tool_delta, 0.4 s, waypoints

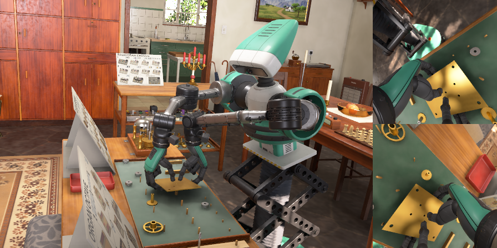R -31 552 1166, 49 85 21, -78 53 -33, 35, tips 15 21 125, 24 71 125, 6 72 125, -10 41 66, -21 40 59. L 43 551 1196, -49 85 -20, -79 -53 -32, 35, tips 15 -22 124, 23 -71 125, 6 -72 126, -10 -40 67, -21 -39 60. Base. Camera 595, 2 27 96, 100 -8 0

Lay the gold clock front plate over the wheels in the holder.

R501496493500495503499t500500500i500499500m501498499l499500499 L501504493501494496498t500500500i501502500m500502499r499500499l500500500
